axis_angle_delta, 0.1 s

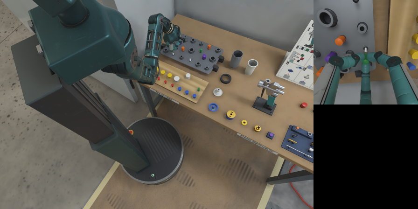R 416 273 71, 0 0 -100, -99 16 0, 7, tips 0 -11 152, 10 6 152, -11 6 152. Base. Camera 44 -425 981, 11 43 -90, 86 -49 -13

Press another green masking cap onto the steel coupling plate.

position: 0.0 -0.1 -1.7; gripper: 0.0; thumb: 0.0 0.9 -0.5; index: -1.1 -0.7 -0.7; middle: 1.1 -0.7 -0.7
base: 0.0 0.0 0.0
